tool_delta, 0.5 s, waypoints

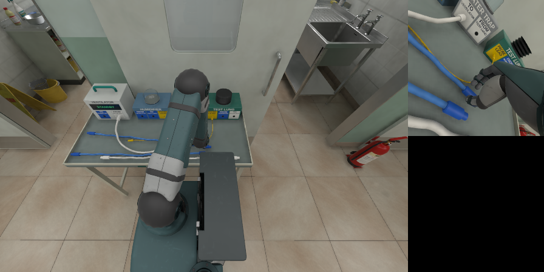R 6 850 541, 13 99 -2, 12 1 99, 26, tips 16 27 124, 23 68 125, 6 68 125. Base. Head -90 54. Camera 885, 0 81 58, 100 0 0

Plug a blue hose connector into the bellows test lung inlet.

R503500521500499499492t500504501i500495501m500494501 B500500500 E501500
